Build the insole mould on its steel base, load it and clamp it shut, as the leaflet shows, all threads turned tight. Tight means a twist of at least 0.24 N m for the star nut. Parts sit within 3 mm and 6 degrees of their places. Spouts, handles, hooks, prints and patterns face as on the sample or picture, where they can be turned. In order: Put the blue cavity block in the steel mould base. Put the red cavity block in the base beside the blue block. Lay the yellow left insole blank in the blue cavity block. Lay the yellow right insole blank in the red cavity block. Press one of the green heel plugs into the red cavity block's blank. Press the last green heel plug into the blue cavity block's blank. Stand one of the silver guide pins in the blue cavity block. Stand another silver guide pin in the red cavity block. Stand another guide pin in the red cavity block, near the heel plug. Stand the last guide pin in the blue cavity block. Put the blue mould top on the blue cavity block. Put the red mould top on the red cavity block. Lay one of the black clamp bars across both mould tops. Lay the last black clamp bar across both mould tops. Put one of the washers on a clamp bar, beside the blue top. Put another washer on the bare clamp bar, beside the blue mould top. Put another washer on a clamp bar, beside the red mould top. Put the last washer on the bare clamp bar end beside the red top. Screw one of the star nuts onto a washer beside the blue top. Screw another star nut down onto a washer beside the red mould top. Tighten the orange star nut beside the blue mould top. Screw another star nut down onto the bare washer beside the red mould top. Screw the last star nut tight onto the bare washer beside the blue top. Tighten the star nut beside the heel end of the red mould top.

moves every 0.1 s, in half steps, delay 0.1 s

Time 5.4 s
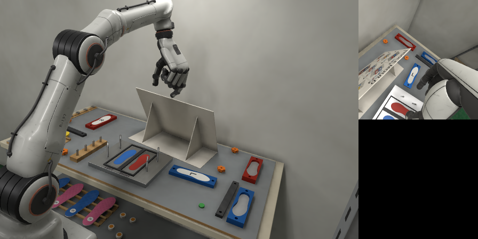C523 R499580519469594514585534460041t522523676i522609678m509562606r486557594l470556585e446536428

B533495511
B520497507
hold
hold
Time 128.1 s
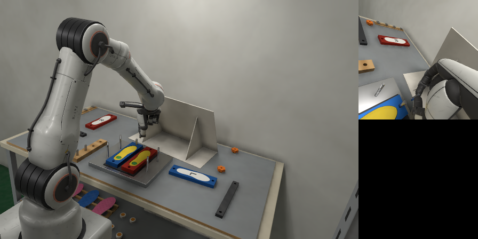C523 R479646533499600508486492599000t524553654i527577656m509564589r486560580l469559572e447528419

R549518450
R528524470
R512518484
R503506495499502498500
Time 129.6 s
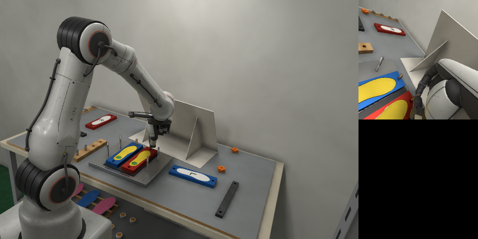C523 R488650523501600507489493599000t524553654i527577656m509564589r485561579l469559572e449528418

R500506498499500498500t506522488i503480488
R501508496
R500510498
R500510498
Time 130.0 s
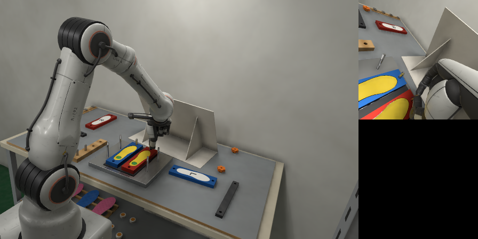C523 R489652523502600506489494599000t526553654i526577656m509564589r485561579l469559572e449528419

R499510498
R499510498
R499514498
R497514497
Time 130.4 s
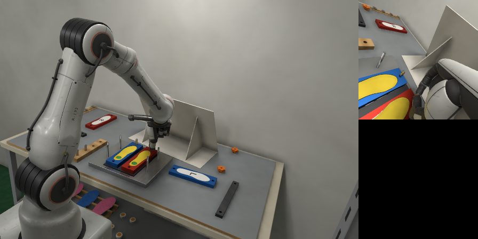C523 R489654523502600506489494599000t527553654i526577656m509564589r485561579l469559572e450529420

R497516495
R497518495
R499518498
R497518497
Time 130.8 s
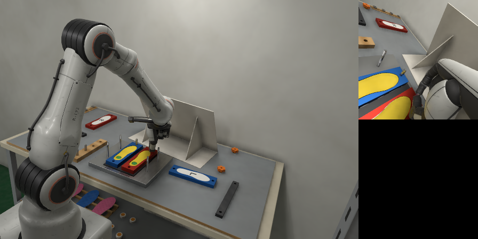C523 R489655523502600507489494599000t527553653i526577656m509564589r485561579l469559572e450529421

R497516495
hold
R499498498t501521489i504479487
hold
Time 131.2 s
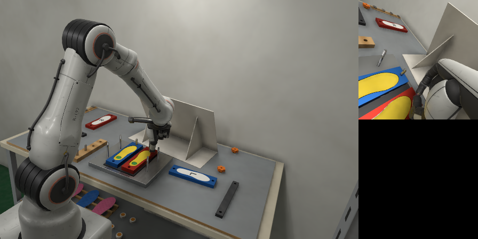C523 R489655523502600506489494599000t527553654i526577656m509564589r485561579l469559572e450529421

hold
hold
hold
hold
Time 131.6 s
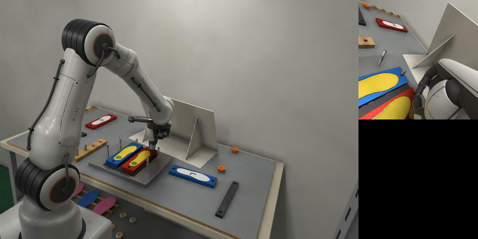C523 R489655523502600506489494599000t526553654i527577656m509564589r485561579l469559572e450529421

R499502498t500511495i501489494
Rt501500500i500499500l500500501
R499502496t500499500i500501500l500500501
Rt501498500i501501500l501500500
Rt500498500i500502500l501500500
Rt500497500i500502500
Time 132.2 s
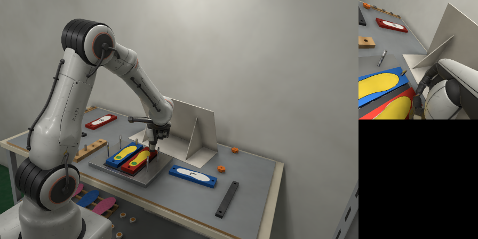C523 R489656523502600506489494599000t526550654i527580657m509564589r485561579l469559572e450529421

Rt499493500i499509499m500499506r501497504l501498503
Rt499494500i498510499m500499508r501496505l501497505
Rt499497501i498506500m500500508r500498509l501497508
Rm500500508r500499506
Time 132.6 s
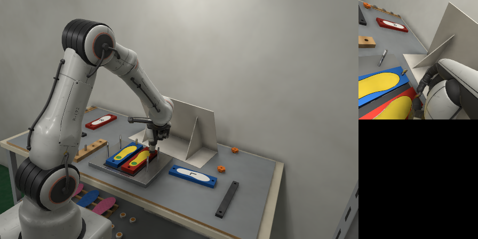C523 R489656523502600506489494599011t525544654i525589656m509563597r486557585l469556578e450529421

Rm500499507
Rm500500503r500500503l501500502
Rm500500503r500500503l501500503
Rm500500503r500500503
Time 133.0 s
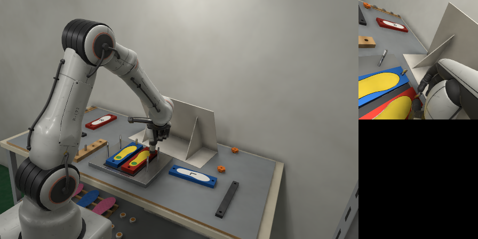C523 R489656523502600506489494599010t525545655i525589657m509562603r486557591l470555582e450529421

Rm500500502r500500503l500500502
Rm500500501
R500490498
R500478498
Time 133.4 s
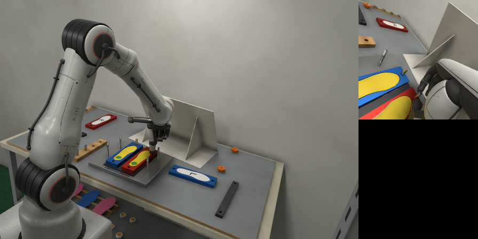C523 R489655523502600506489494599010t525545655i525589657m509562605r486557593l469555584e450529420

R498464500
R494452499
R478442497500494500500
R450440494500488500500
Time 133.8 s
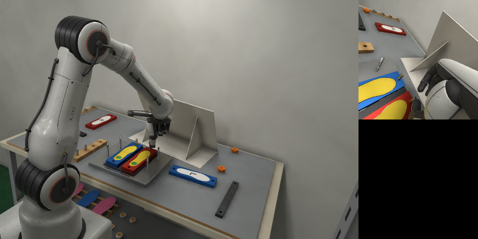C523 R487646523502600507488494599010t525545655i525589657m509562605r486557593l469555584e446527415

R422450492500484502500
R406468490500480502500
R398486488500478502500
R398496490500480502500
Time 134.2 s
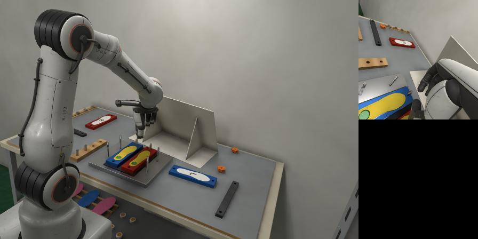C523 R465638521501600507472494596010t525545655i525589657m509562605r486557593l469555584e439524408

R396500490499480504500
R396498488499480504500
R396500488501480502500
R396500490501478502500
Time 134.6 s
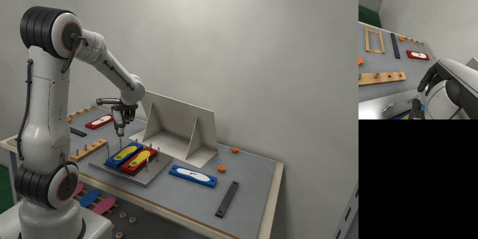C523 R445638520500600507460494592010t525545655i525589657m509562605r486557593l469555584e435523403

R398506490499478504500
R402512489499480504500
R410530491501480504500
R422554492501482504500
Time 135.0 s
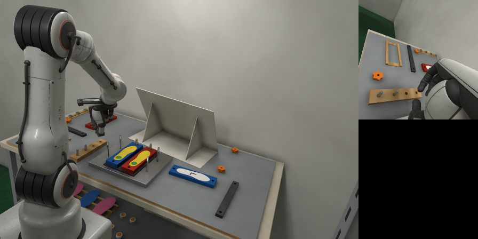C523 R422643518498600506445494583010t525545655i525589657m509562605r486557593l469555584e433523404

R448566492499486504500
R475562494
R494544499501498502500
hold
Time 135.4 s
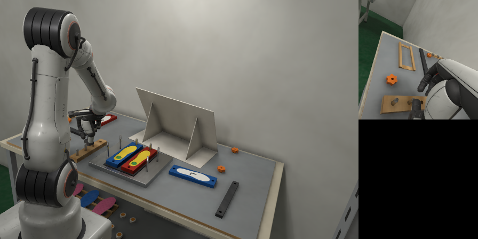C523 R416654518497600506441494580010t525545655i525589657m509562605r486557593l469555584e433525412

R502504499
hold
hold
hold
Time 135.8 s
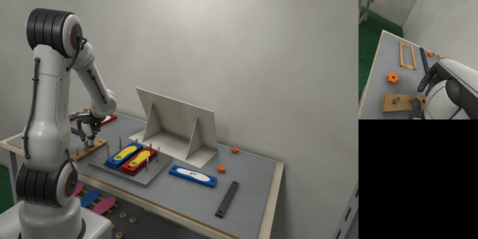C523 R416655518496600506441493581010t525545655i525589657m509562605r486557593l469555584e434525413

hold
R502498499
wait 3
R502500499
R502504500
R502508500
R502508500
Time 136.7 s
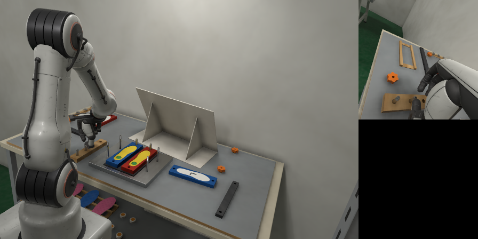C523 R416655518496600506441493581010t525545655i525589657m509562605r486557593l469555584e434525414

R500508498
R500510498
R501512496
R502510499
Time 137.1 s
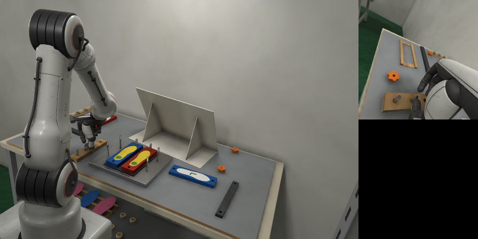C523 R416658518496600506441493580010t525545655i525589657m509562605r486557593l469555584e434526416

R502510499
R500510498
R500508498
R500504498
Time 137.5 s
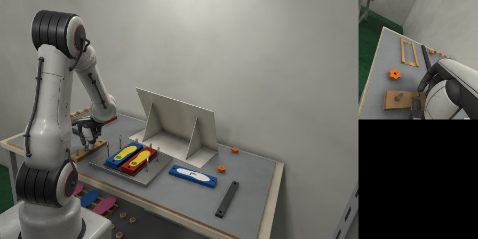C523 R416660518496600506441493581010t525545655i525589657m509562605r486557593l469555584e434526418

hold
hold
hold
Rt499505500i500495500
R502498499
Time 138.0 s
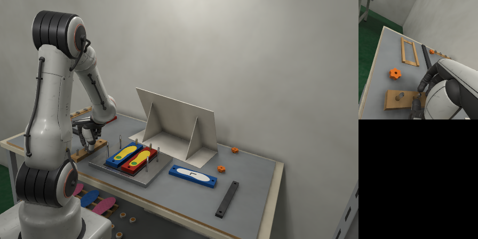C523 R416661518496600506441493581008t525546655i525588657m509562605r486557593l469555584e434526418

Ri501495500
Rt500503500i501495500
Ri500495500
R500498498t500503500i500495500
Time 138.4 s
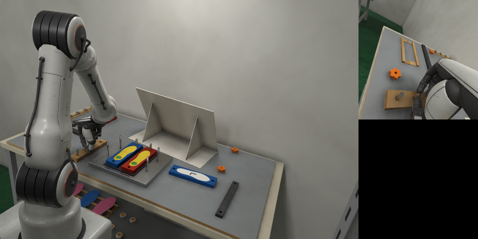C523 R417661518496600506441493581000t524551655i526582657m509562605r486557593l469555584e434526418

Rt500504500i500495500
Rt500500499i500499499
Rt502508495i502492495m500500498r500500498l501500498
Rt503516491i504484490m500499495r500500496l501501496
Rt503521488i504480487r500500496
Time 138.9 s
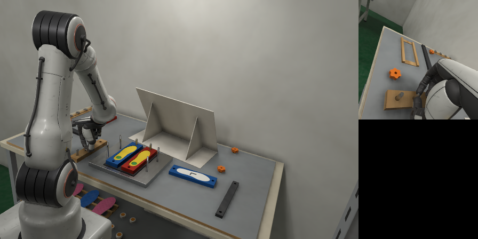C523 R417661518496600506441493581000t525553654i527579656m509562604r486557592l470555583e434526418

Rt503520489i502481488m500500495r500500496l501501496
Rt503521489i500481488m500500495r500500496l501501497
Rt504521489r500501496l501501497
Rm500500496r500501496l500501497
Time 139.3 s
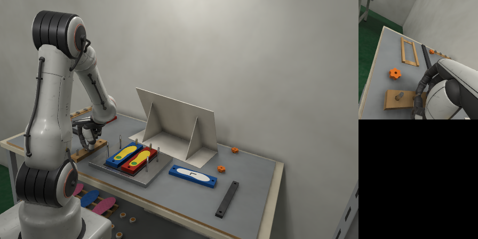C523 R417661518496600506441493581000t523553654i527578655m509561597r486557587l470557578e434526418

Rt505521489m500500496r500501496l500501497
hold
Rm500501496r499501496l500501497
Rt504517492i503484492l500501497
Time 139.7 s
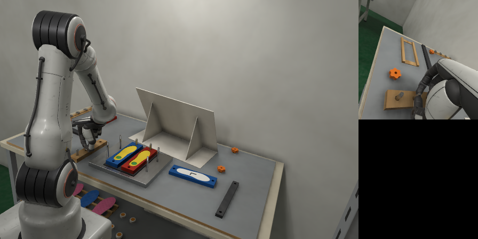C523 R417661518496600506441493581000t524553654i527578655m509561593r486558583l470558575e434526418

R500490498t504513494i502488494m500501496r499501496l500501497
R500476498t503509496i502492496m500501497r500501497l500501498
R505458495m500502498r500502498
R511444486500498500500r500502500
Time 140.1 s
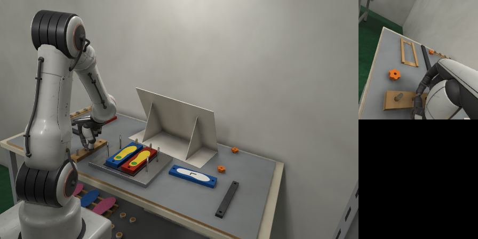C523 R417658518496600506441493581000t524553654i527578656m509563588r486559578l469560571e434525414

R527442465500494500500t502511495i501490495m500501501
R545450439500490500500t503513494i502488494l500500501
R562468420500488500500t503515493i502486493
R570484412498486501500t503517491i503484491
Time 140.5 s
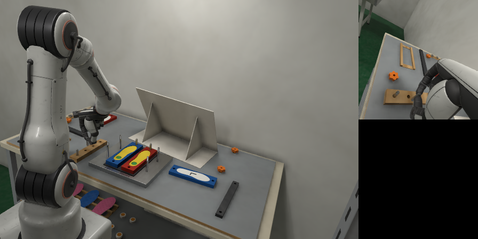C523 R424646509496600508437492577000t524553654i527578656m509565589r486561579l468560572e433523399

R577496417496486501500t504519490i503482489
R587502428496486499500t504521489i504481488
R595504444496486499500
R604502461496486499500
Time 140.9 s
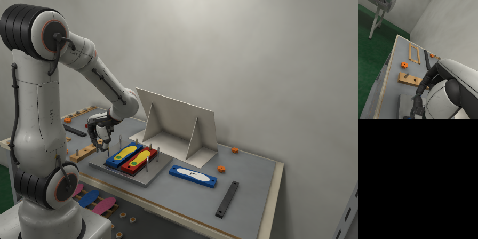C523 R440645492495600508430491571000t524553654i527578656m509565589r486561579l468560572e432523395

R609504472494486499500
R610508479494488499500
R592516483496490499500
R567526487496494499500
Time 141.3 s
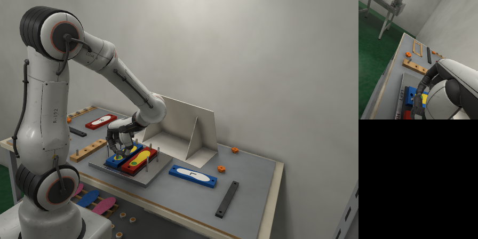C523 R463646486494600507424491564000t524553654i527578656m509565589r486561579l468560572e441524404

R534524494
R513512497
hold
hold
